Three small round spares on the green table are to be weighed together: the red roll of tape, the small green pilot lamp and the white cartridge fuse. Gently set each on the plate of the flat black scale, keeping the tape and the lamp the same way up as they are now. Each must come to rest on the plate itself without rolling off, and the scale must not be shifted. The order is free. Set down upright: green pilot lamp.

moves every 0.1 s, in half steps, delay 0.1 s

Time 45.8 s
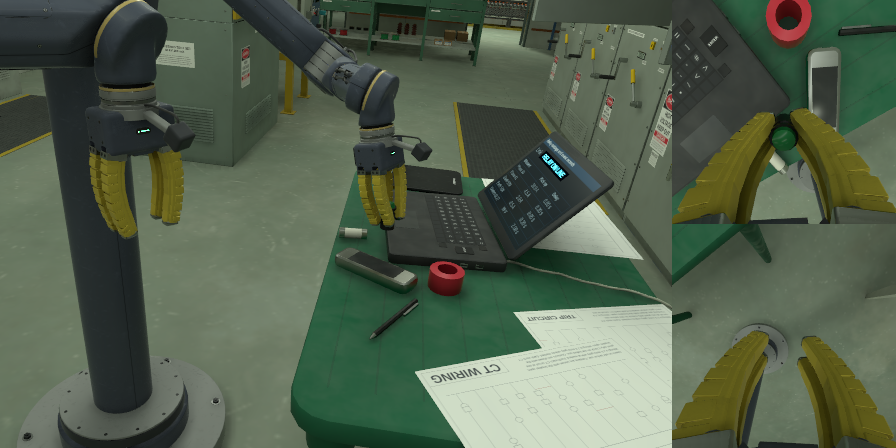C526 R442584413505600495430500429038e365520371 L535611491522596485444500417016e503559586

L545498598500486502500
L544498596500486500500
L544496596500488500500
L545496598502488500500
L547496598502486500500
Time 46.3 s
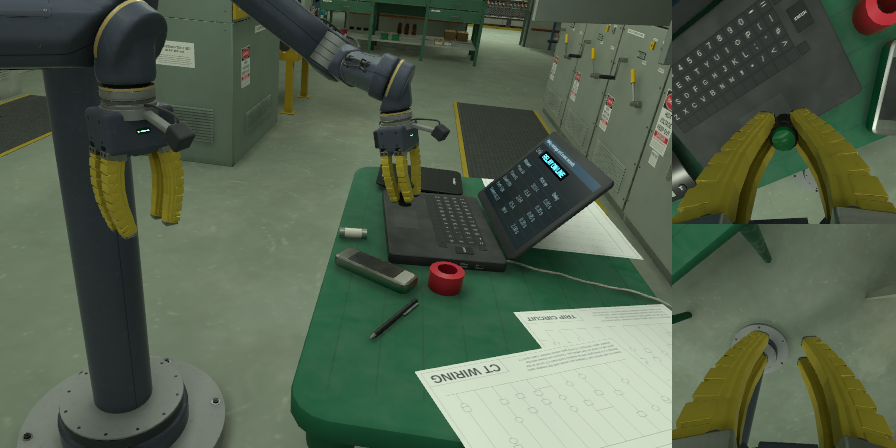C526 R442584413505600495430500429038e365520371 L547610518523597488455500411016e503555608

L547498598500486500500
L545496598500488500500
L545496598500488500500
L544496596500488500500
L544496596500488500500
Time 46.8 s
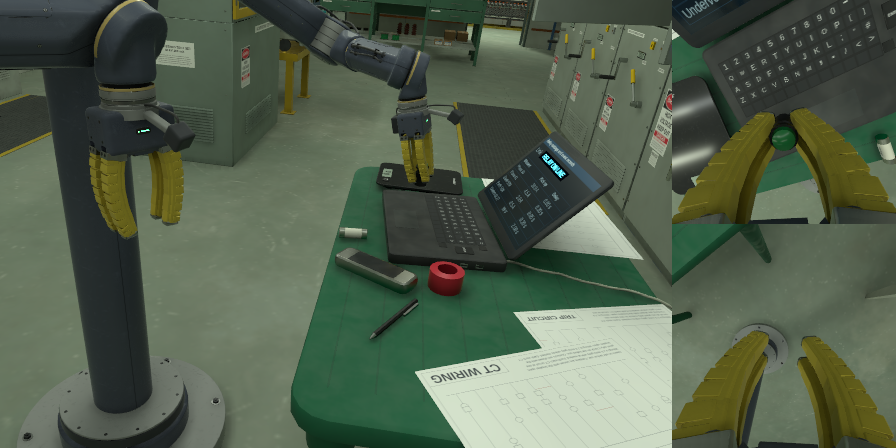C526 R442584413505600495430500429038e366520371 L559609545524597491466500406016e500548626

L545496598500488500500
L545496598500488500500
L545498598500488500500
L544500596502490498500
L544506596502490498500
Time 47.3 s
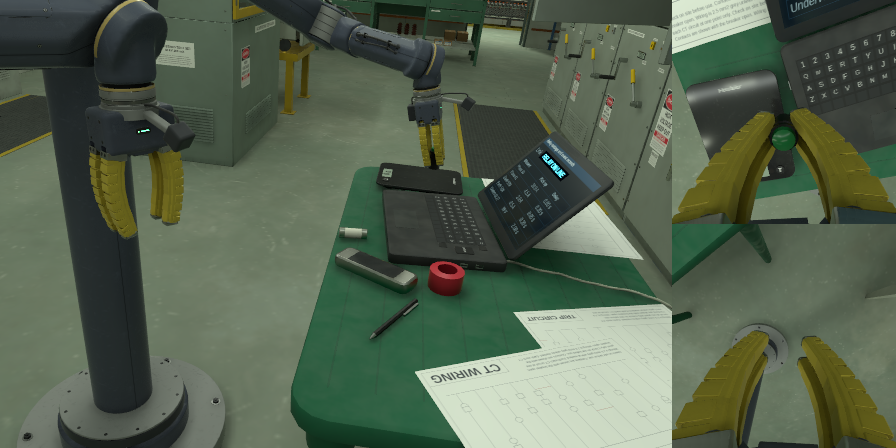C526 R442584413505600495430500429038e366520371 L571608572525597494477500403016e497542639

L542510594500490500500
L538516583500492500500
L531524568502492498500
L520530547
L513532530500496500500
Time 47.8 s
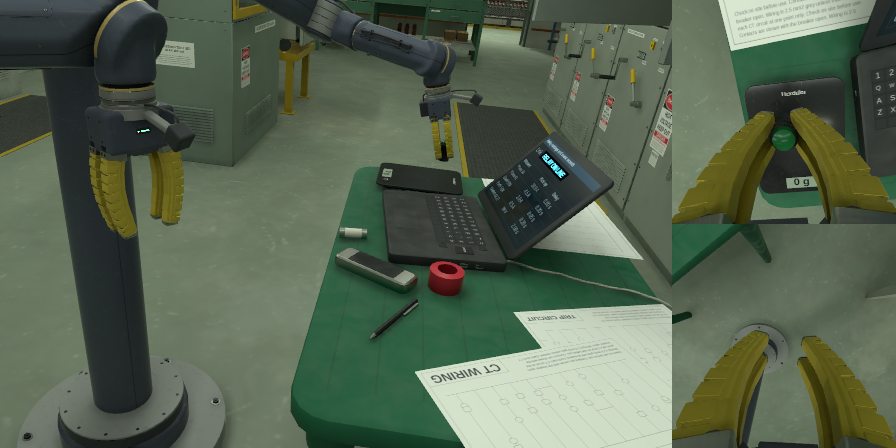C526 R442584413505600495430500429038e366520371 L581613594525597496484500401016e495540643

L507528515500498500500
L503520504
L500510500
hold
hold
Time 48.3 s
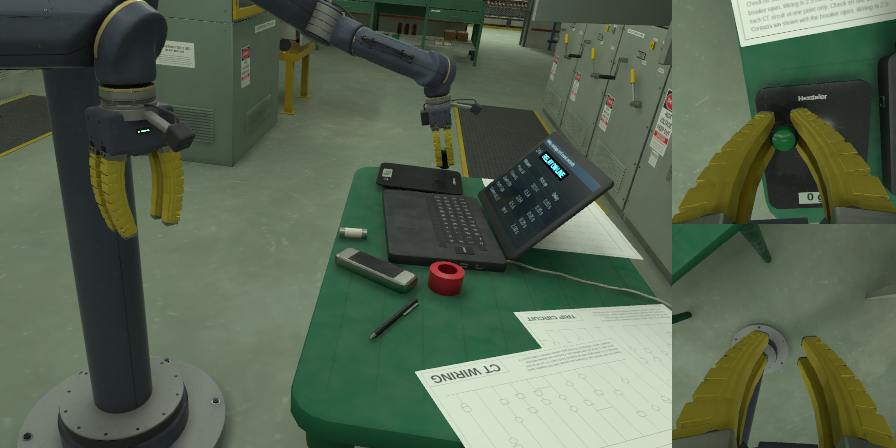C526 R442584413505600495430500429038e366520371 L582618597526597496485500401016e494542642

hold
L500510502
L500520502
L500522500
L500516498
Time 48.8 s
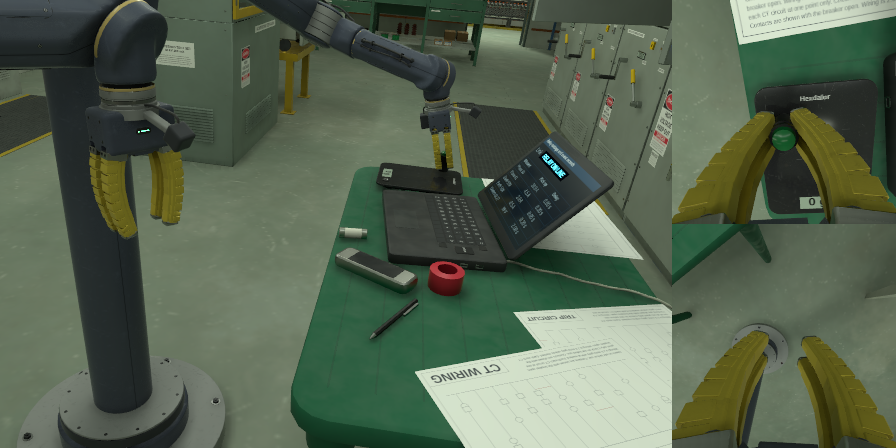C526 R442584413505600495430500429038e366520371 L582621597525597496485500401016e494544641

L500512498
L500508500
hold
hold
L498502500500500500530
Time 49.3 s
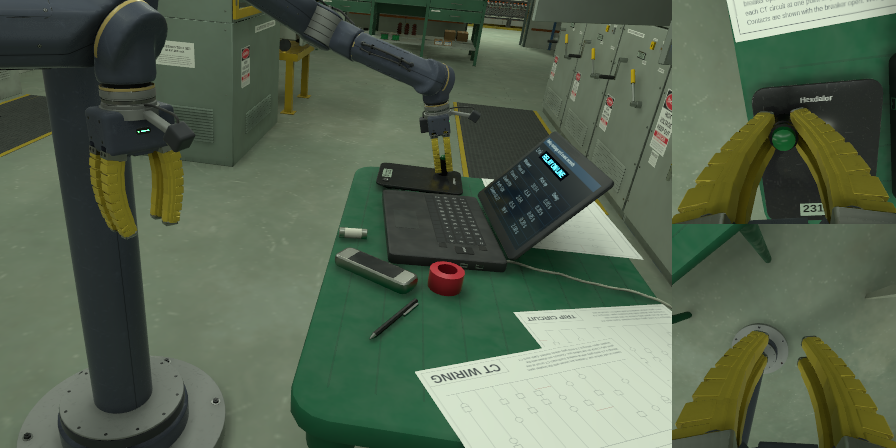C526 R442584413505600495430500429038e366520371 L582623597526597496485500401016e494545640

hold
L500502500
hold
hold
hold
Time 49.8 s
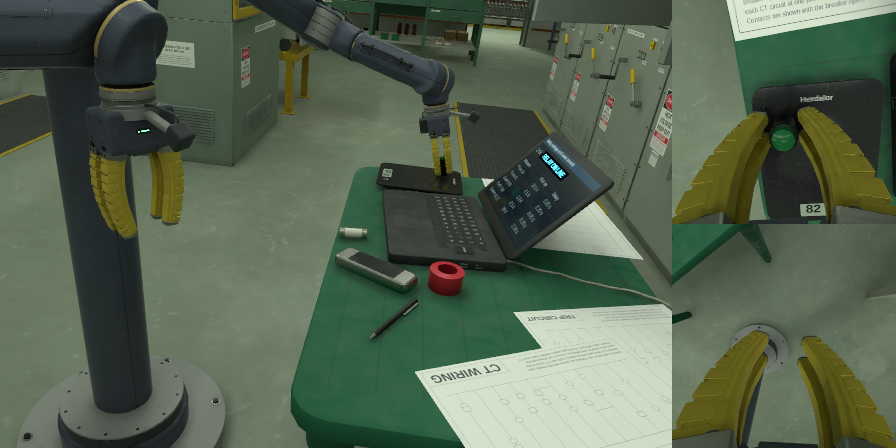C526 R442584413505600495430500429038e366520371 L582623597525597496485500401045e494545640

hold
hold
hold
hold
L500484500
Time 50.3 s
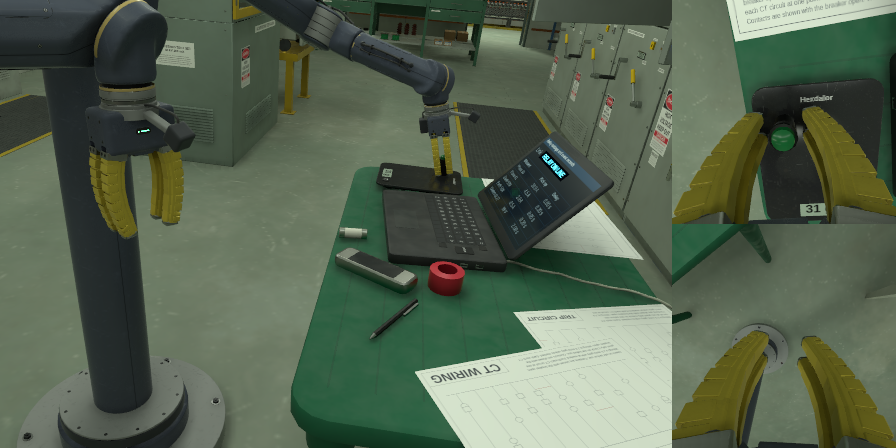C526 R442584413505600495430500429038e366520371 L582623597526597496485500401045e494545640

L500466500
L500448500
L495438495
L479440471501498504500
L460452442501498506500
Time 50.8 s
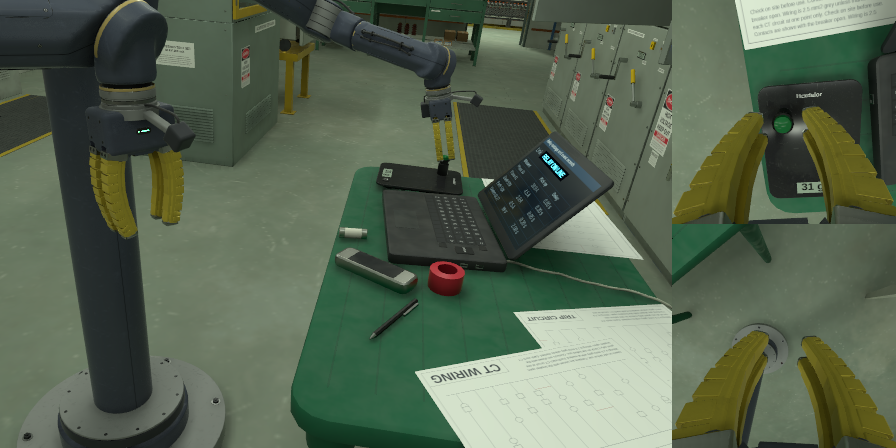C526 R442584413505600495430500429038e366520371 L580609595525597497486500401045e495539644

L449474425501498506500
L444494418501496508500
L441506414499496508500
L441510414499498508500
L440512417501498508500
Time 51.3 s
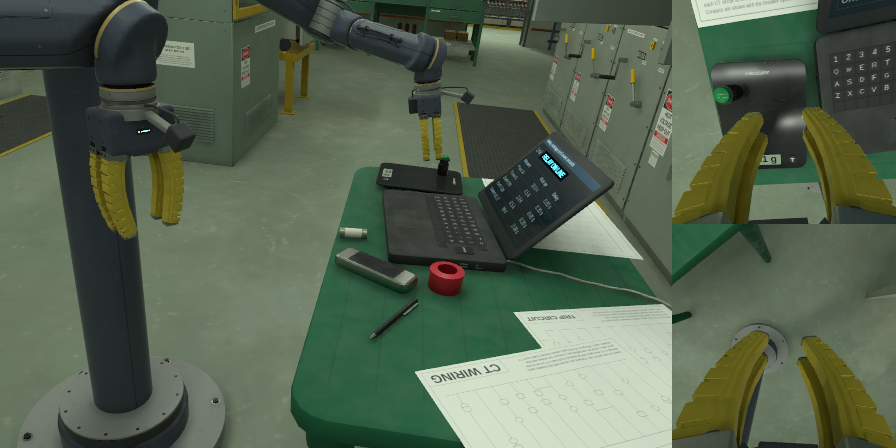C526 R442584413505600495430500429038e366520371 L565607573520598498489500401045e497541639

L442512416501496508500
L442510416502496510500
L442510416500496510500
L439510415499496508500
L440510417501496508500
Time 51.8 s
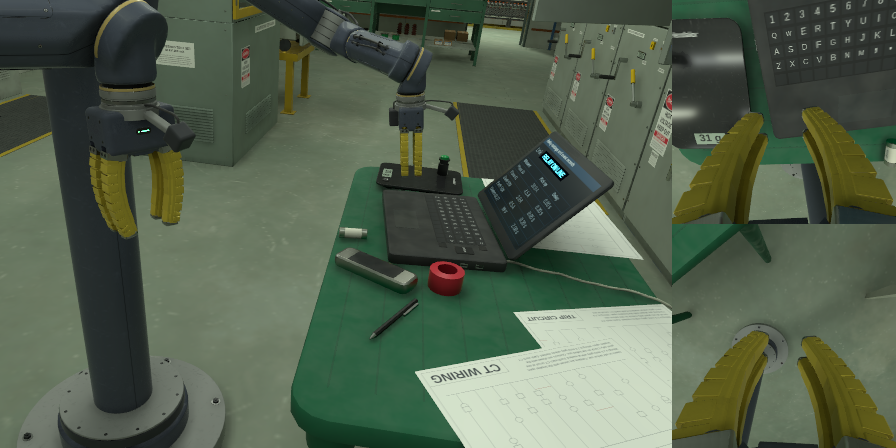C526 R442584413505600495430500429038e366520371 L549610550512599499493500400045e501547626

L442510416501496508500
L442510416499496508500e508526436
L442510416499498508500e505526434
L442510418501498508500e505522432
L442510416501496508500
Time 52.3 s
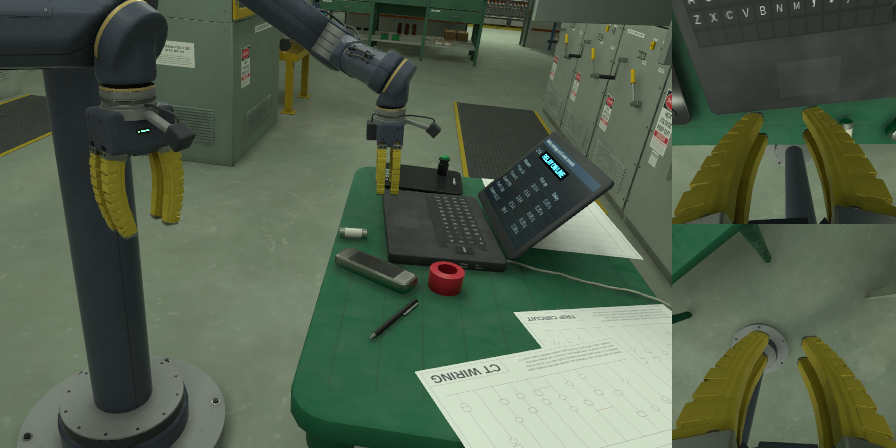C526 R442584413505600495430500429038e366520371 L533613527505600500496500400045e504553609

L442510418499496506500
L449508427499498506500
L458510440
L466514453501498504500
L474516466
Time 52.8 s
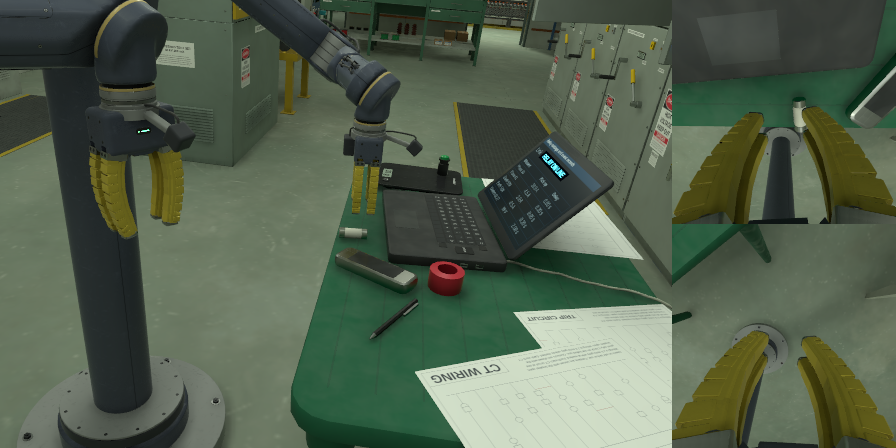C526 R442584413505600495430500429038e366520371 L521616508501600500498500400045e504557593

L487516480
L494516491
L497508496
L498502498
hold
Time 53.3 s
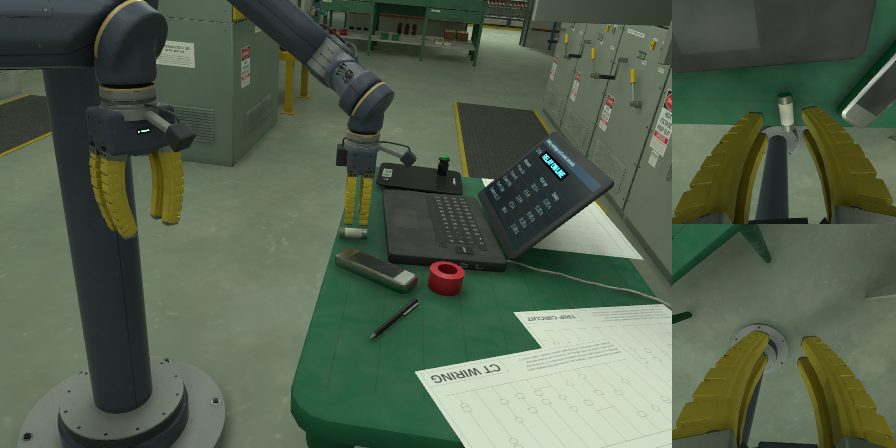C526 R442584413505600495430500429038e366520371 L519619505500600500498500400045e503559590

hold
L500516500
L500532498e483522497
L497542496
L499542496500502500500
L500534498
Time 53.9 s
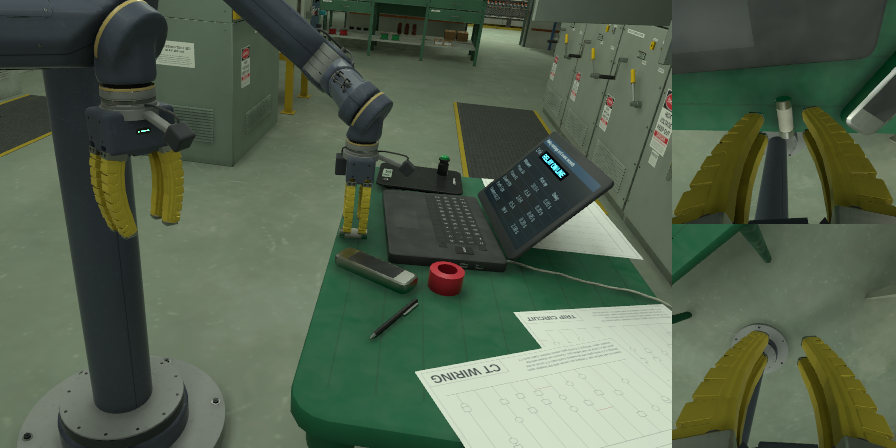C526 R442584413505600495430500429038e366520371 L518626505500600500498500400045e499563588

L500522498
L500510500
L500504500
hold
hold
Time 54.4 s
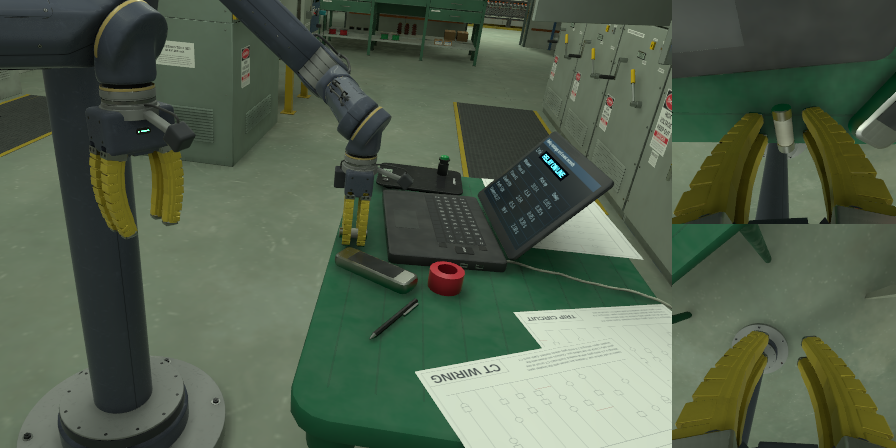C526 R442584413505600495430500429038e366520371 L519630504500600500498500400045e498565588

L500500500500500500460
L500500500500500500460
L500500500500500500460
hold
L500500500500500500460
L500500500500500500466
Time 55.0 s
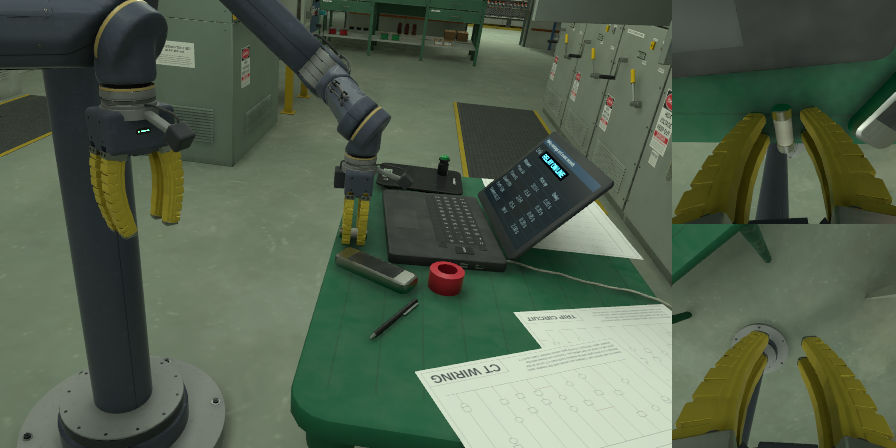C526 R442584413505600495430500429038e366520371 L519630504500600500498500400028e498565588

hold
hold
hold
hold
hold
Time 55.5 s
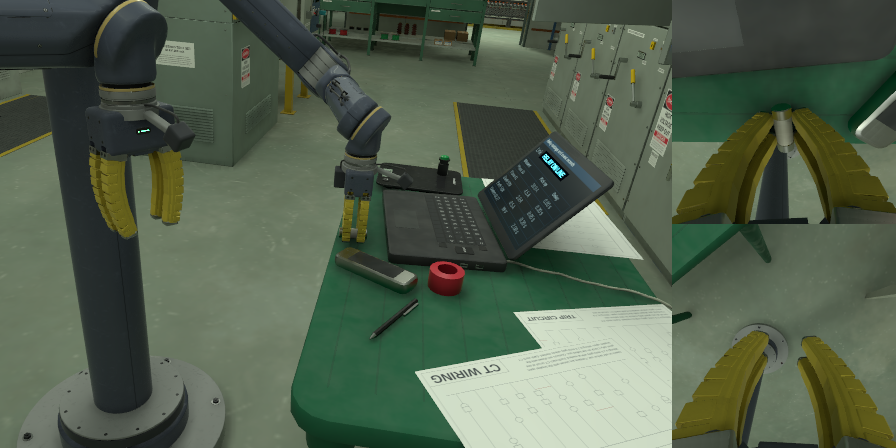C526 R442584413505600495430500429038e366520371 L519630504500600500498500400019e498565588

hold
L500488500
L500472502
L510456511500496500500
L520448523500492500500
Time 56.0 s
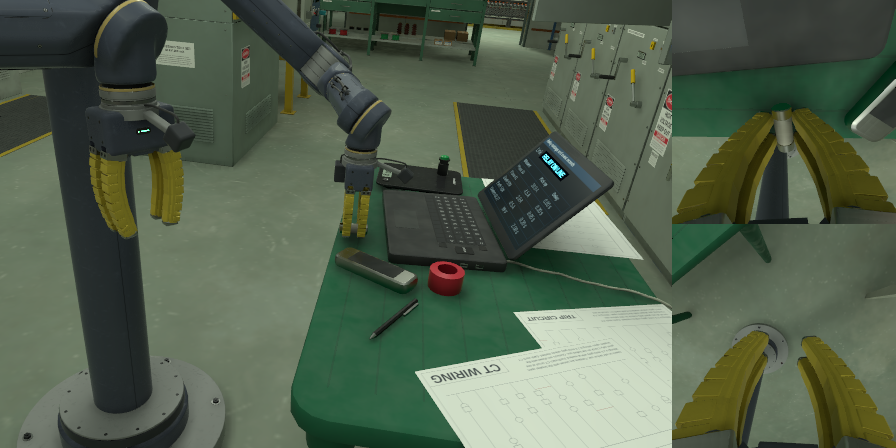C526 R442584413505600495430500429038e366520371 L519624505500600500499500400018e500562589

L538450544500488502500
L549458563500486502500
L561468575500484500500e510472561
L564478579500484500500e504478560
L566486580500482500500e502478559
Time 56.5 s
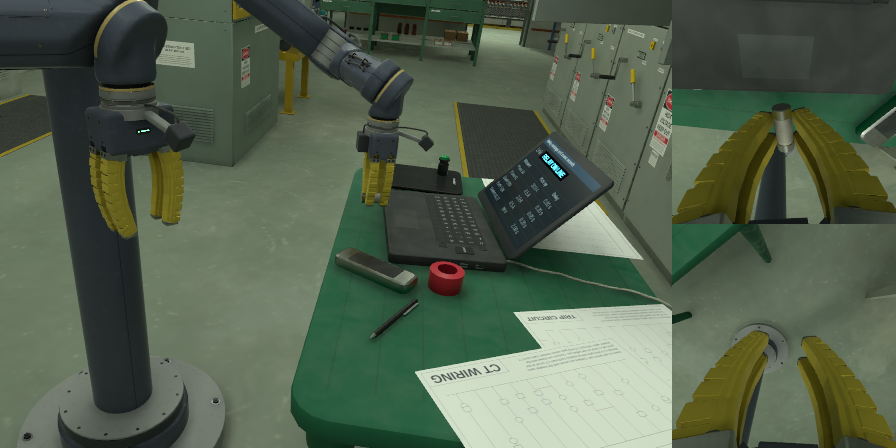C526 R442584413505600495430500429038e366520371 L533614522500600500512500401018e504554604

L566490582500480500500e501478555
L567494584502480500500
L566494582500480500500
L566492582500482498500
L566492582500482498500
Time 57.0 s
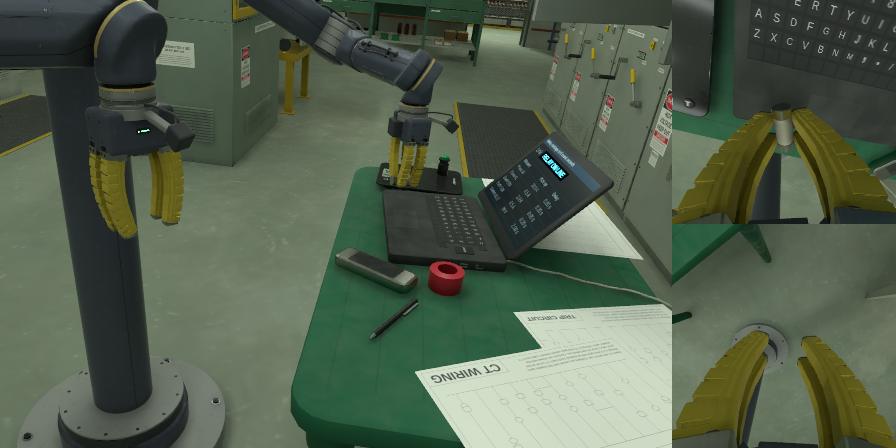C526 R442584413505600495430500429038e366520371 L551612545500600500530500405018e504548618

L566494582502480500500
L566496582500480500500
L566502582500482498500
L564508581502484498500
L556516572502486498500
